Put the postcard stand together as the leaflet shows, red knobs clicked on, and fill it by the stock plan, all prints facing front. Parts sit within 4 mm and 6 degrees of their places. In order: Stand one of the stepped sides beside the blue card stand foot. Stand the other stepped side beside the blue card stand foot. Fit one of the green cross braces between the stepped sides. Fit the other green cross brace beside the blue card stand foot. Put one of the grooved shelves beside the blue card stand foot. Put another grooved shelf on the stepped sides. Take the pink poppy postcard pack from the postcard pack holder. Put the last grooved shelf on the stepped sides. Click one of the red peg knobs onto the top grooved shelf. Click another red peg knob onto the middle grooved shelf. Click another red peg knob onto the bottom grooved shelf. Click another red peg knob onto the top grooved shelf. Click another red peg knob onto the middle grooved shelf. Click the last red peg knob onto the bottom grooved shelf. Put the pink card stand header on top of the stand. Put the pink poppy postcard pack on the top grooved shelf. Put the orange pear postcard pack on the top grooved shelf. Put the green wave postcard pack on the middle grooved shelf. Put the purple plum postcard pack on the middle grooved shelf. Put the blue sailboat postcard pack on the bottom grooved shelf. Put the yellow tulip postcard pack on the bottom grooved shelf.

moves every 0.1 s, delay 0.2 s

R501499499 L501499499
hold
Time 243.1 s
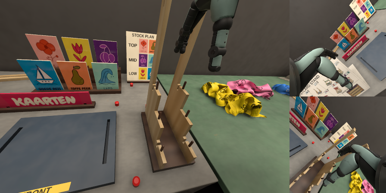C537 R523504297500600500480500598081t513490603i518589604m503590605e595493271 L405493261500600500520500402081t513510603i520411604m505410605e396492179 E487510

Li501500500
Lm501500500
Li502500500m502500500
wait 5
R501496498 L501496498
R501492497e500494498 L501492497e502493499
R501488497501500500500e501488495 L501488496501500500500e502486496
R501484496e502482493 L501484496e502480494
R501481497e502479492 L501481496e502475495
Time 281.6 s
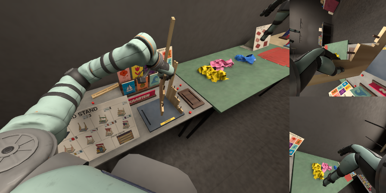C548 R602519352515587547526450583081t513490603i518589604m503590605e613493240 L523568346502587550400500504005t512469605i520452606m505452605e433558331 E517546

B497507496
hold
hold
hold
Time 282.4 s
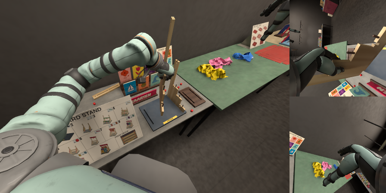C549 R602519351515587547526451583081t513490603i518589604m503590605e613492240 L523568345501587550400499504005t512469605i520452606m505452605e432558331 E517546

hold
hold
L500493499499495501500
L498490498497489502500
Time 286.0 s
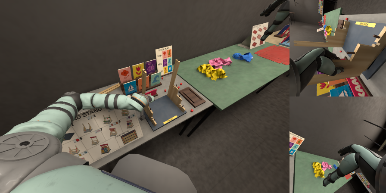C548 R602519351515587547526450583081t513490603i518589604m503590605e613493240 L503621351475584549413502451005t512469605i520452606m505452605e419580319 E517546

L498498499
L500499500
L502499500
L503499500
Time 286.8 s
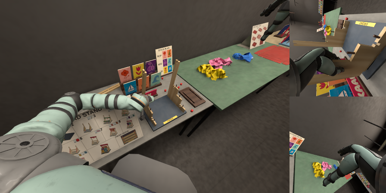C548 R602519351515587547526450583081t513490603i518589604m503590605e613493240 L503622352475584549413502451005t512469605i520452606m505452605e420581319 E517546

L501500494499500499500
L499502499497500498500
L497504504495500497500
L495505506495500497500
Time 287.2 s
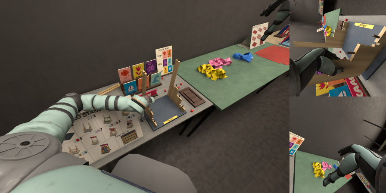C548 R602519351515587547526450583081t513490603i518589604m503590605e613493240 L504623350475585547413502451005t512469605i520452606m505452605e420581319 E517546

R498498499 L495504506497500498500
L497503503
L499502500499500500500
hold
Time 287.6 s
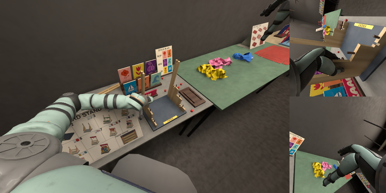C549 R602519351515587547526450583081t513490603i518589604m503590605e613493240 L502626352478588542413502451005t512469605i520452606m505452605e418580318 E517546

L500499499
hold
hold
Lt501492498i499505498m500503499
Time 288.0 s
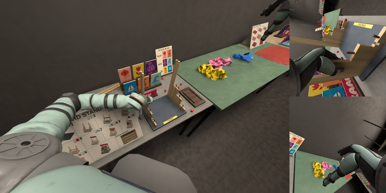C548 R602519352515587547526450583081t513490603i518589604m503590605e613493240 L502626352478588542413502451005t512470605i520453606m505452605e418581319 E517546

Lt500497499i500502499m500501499
Lt500501500i500499500m500499500
Lt500501500i500498500
Lt500502500i500498500m500498500
Lt500502500i500497500m500497500
Lt500505500i500494500m500494500
Lt500509500i500490500m500490500
Lm500492500
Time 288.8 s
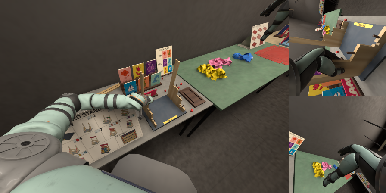C548 R602519352515587547526450583081t513490603i518589604m503590605e613493240 L502626352478588542413502451012t512473605i520448606m505448605e418581319 E517546

hold
Lt501502500m500499500
hold
hold
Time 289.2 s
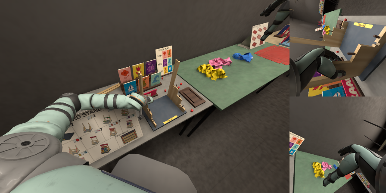C548 R602519352515587547526450583081t513490603i518589604m503590605e613493240 L502626352478588542413502451028t512480605i520440606m505440605e418581319 E517546

hold
L500497498
L502488493
L505477489e504492506
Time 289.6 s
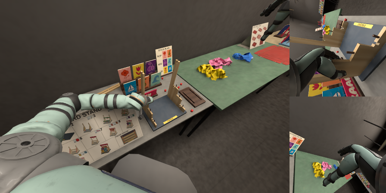C548 R602519352515587547526450583081t513490603i518589604m503590605e613493240 L502626352478588542413502451028t513481605i520440606m505440605e418581319 E517546

L506471486e506489508
L506469485500499500500e508490508
L505464486497495500500e513488511
L503459487494491501500e517483514
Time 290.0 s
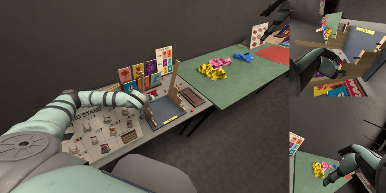C548 R602519352515587547526450583081t513490603i518589604m503590605e613493240 L505615347478588542413502450028t513481605i520440606m505441605e420577321 E517546

L497457489492488501500e515475515
L489457491491485501500
L479461494491483501500
L470467497492483501500
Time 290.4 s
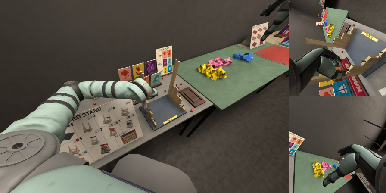C549 R602519351515587547526450583081t513490603i518589604m503590605e613492240 L503597342471592527423495436028t513481605i520440606m505441605e425566327 E517546

L460475499493482501500
L453482500494482500500
L449489501495482500500
L447495502496482500500
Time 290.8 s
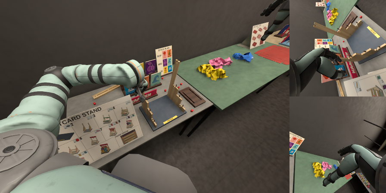C549 R602519351515587547526450583081t513490603i518589604m503590605e613492240 L487586340466594509442488419028t513481605i520440606m505441605e414551326 E517546

L446501503496483499500e458491471
L446507503497484499500
L447511502498485499500
L448514501499486498500
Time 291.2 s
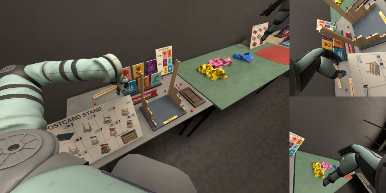C548 R602519351515587547526450583081t513490603i518589604m503590605e613493240 L464587342467594496465484408028t513481605i520440606m505441605e395545313 E517546

L450517501500486498500
L452520502500486498500
L453523502500486497500
L454526502500485497500
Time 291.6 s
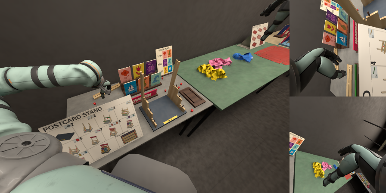C548 R602519352515587547526450583081t513490603i518589604m503590605e614493241 L442595343473595488485483403028t513481605i520440606m505441605e382537296 E517546

L456529502500485496500
L458531501501486495500
L461534501502485495500
L464537501501484495500
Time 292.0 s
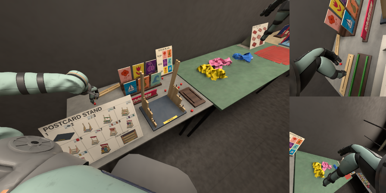C548 R602519352515587547526450583081t513490603i518589604m503590605e613493241 L422609344482597483506484401028t513481605i520440606m505441605e378529286 E517546

L468540500501484494500
L472542500502484494500
L479543499502484493500
L486540497502485493500
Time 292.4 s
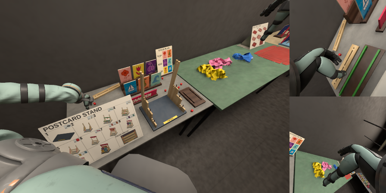C548 R602519352515587547526450583081t513490603i518589604m503590605e613493241 L407627344495598482528484405028t513481605i520440606m505441605e377535285 E517546

L493532497502488495500
L499521497501492496500
L501510498501496498500
L501502499
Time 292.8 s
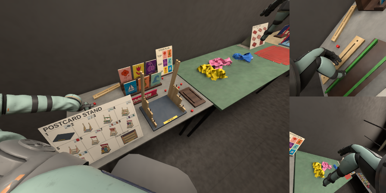C548 R602519352515587547526450583081t513490603i518589604m503590605e614493241 L403642344507598484543482412028t513481605i520440606m505441605e376545286 E517546

L501498499500499500500
hold
hold
hold
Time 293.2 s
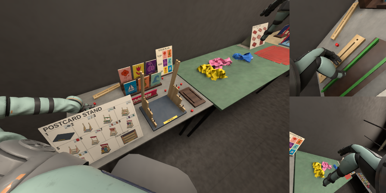C548 R602519352515587547526450583081t513490603i518589604m503590605e614493241 L403643344508598484545482412028t513481605i520440606m505441605e376546286 E517546

hold
hold
L501498498
hold
L501498499
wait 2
L500506498t500495500i500504500m500503500
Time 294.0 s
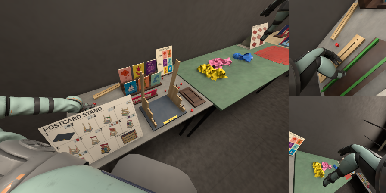C548 R602519352515587547526450583081t513490603i518589604m503590605e613493241 L404643344508598484545482412028t513481605i520440606m505441605e376546286 E517546

L499514498501500500500t500495499i500503499m500501499
L499517498t500491498i500505499m500503499
L500516498t500499500i500501500m500501500
L500515498t500497499i500502500m500502500
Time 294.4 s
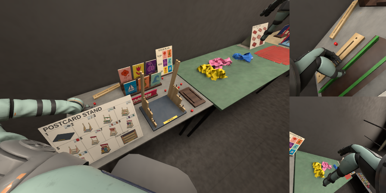C548 R602519352515587547526450583081t513490603i518589604m503590605e613493241 L403648343508598485545483412020t513476604i520444605m505442605e376551286 E517546

L500512498t500495498i499503499m500503499
L501506499t500501500i500501500m500499500
Lt500499500i500501500m500501500
Lt500496500i500502500m500502500
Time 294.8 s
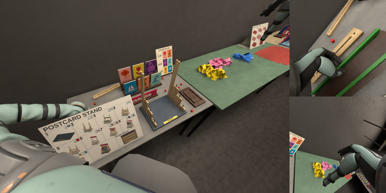C548 R602519352515587547526450583081t513490603i518589604m503590605e614493241 L403654343508598485545483412013t513472603i520446605m505445604e377556286 E517546

Lt501494498
Lt500502501i500501501m500501501
Lt500500502i500503501m500503501
Lt499506502i500503501m500503501
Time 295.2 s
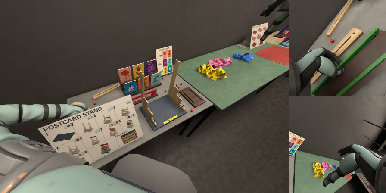C548 R602519352515587547526450583081t513490603i518589604m503590605e613493241 L403654343508598485545483412009t513469603i520448605m505446605e377556286 E517546

Li500505500m500505500
Li500506500m500505500
Li500506500m500505500
Li500503500m500505500
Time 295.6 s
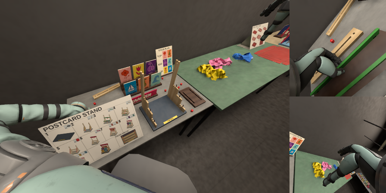C548 R602519352515587547526450583081t513490603i518589604m503590605e613493241 L403654343508599485545483412010t512475605i520452606m505451605e377556286 E517546

Li500500499m500505500
Lt501496499i500504498m500501499
Lt501492498i499506498m500502498
Lt501489497i499508498m500504497
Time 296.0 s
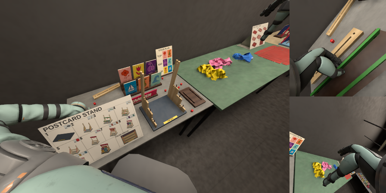C548 R602519352515587547526450583081t513490603i518589604m503590605e614493241 L403654343508599485545483412008t512475605i520454606m505454606e377556286 E517546

hold
hold
L501493498
L501488498
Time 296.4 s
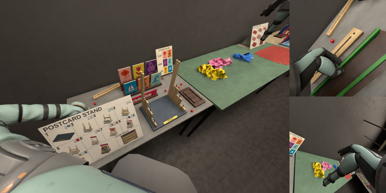C548 R602519352515587547526450583081t513490603i518589604m503590605e614493240 L403654343508599485545483412003t513471604i521455606m506455605e377556286 E517546

L501483498
L501480498
L501480498
L500483499
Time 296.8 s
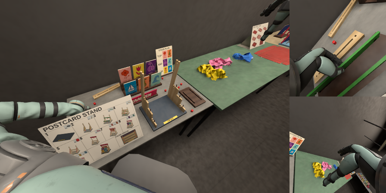C548 R602519352515587547526450583081t513490603i518589604m503590605e614493240 L403648343508599485545483412003t513471604i521456606m506456604e376551285 E517546

L500489499m500501500
hold
L500498499
Lm499503498
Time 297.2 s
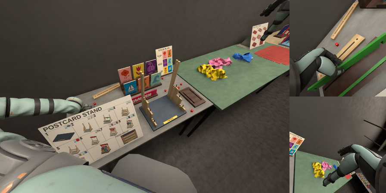C548 R602519352515587547526450583081t513490603i518589604m503590605e613493241 L403643343508599485545483412002t513471604i521457606m506455605e376547285 E517546

hold
hold
B497502495
B490509482
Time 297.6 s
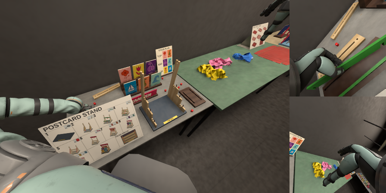C548 R602519352515587547526450583081t513490603i518589604m503590605e613493241 L403644343508599485545483412002t512471604i521457606m505455605e376547285 E517546

B481519465
B473528451
B469532442
B468533441
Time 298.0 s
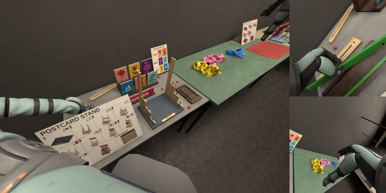C549 R602520351515587547527451583081t513490603i518589604m503590605e611492239 L402643342507599485545483412002t512471604i521457606m505455605e373546283 E517546

B471530446
B477523457
B486513474
hold
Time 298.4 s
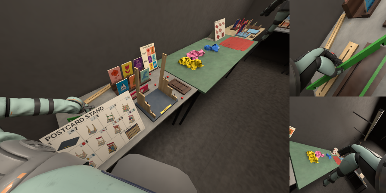C548 R603518352516586548526450582081t513490603i518589604m503590605e616493243 L404644344509599485545483412002t512471604i521457606m505455605e378547287 E517546

hold
hold
Lt502493498i498506498m500503499
hold
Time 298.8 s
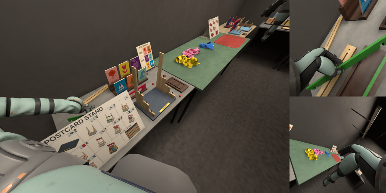C549 R603520352515587547527451583081t513490603i518589604m503590605e613493240 L403643343508599485545483412002t512471604i521457606m505455605e375547285 E517546

hold
hold
hold
hold
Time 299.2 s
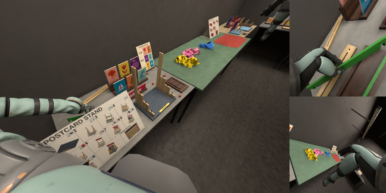C548 R602519352515587547526450583081t513490603i518589604m503590605e614493241 L404644343508599485545483412002t513471604i521457606m505455605e377547286 E517546

hold
L503483499501500498500
L505468498502500497500
L510459498502500497500
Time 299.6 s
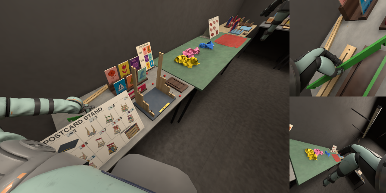C549 R602519352515587547526451583081t513490603i518589604m503590605e613493240 L404641343509598485545483412002t513471604i521457606m505455605e376544285 E517546

L516453500502500496500
L521451501501499496500
L524452502501499497500
L527454502501499498500
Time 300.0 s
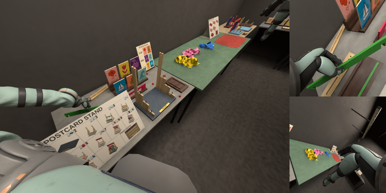C548 R602519352515587547526450583081t513490603i518589604m503590605e614493241 L411622344515598488544483412002t513471604i521457606m505455605e378528283 E517546

L529455502501499498500
L531457503501499497500
L533460503
L535462504501499498500
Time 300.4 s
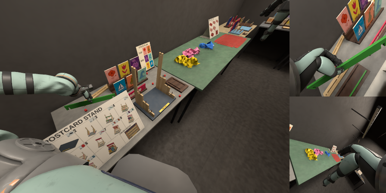C548 R602519352515587547526450583081t513490603i518589604m503590605e613493241 L423602345518598491545483412002t513471604i521457606m505455605e380520281 E517546

L537464506502499498500
L540467507502499499500
L541470507501498499500
L543472508501498499500
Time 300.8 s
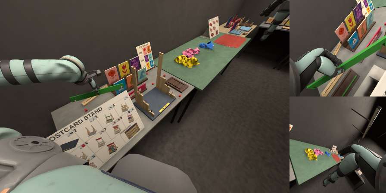C548 R602519352515587547526450583081t513490603i518589604m503590605e613493241 L440587348520598493547484413002t513471604i521457606m505455605e380532290 E517546

L545475509502498500500
L547478510502498500500
L548480511502498500500
L548483512502497500500
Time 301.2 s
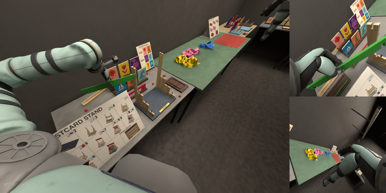C549 R602519352515587547526450583081t513490603i518589604m503590605e613492240 L460576352522598495549485414002t513471604i521457606m505455605e393541310 E517546

L548486514502497500500
L548489516502497500500e547488528
L547492517503496501500e549483523
L546496519503495501500e551486519
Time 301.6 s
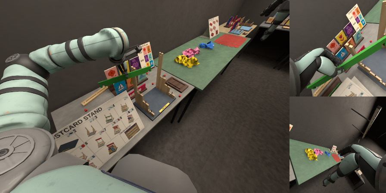C549 R602519351515587547526450583081t513490603i518589604m503590605e613492240 L481570359521598498553487416002t513471604i521457606m505455605e413537325 E517546

L545499522503495501500t503493498i498506497m500502499
L543503526504494502500
L540509529504493503500
L532518531504492504500
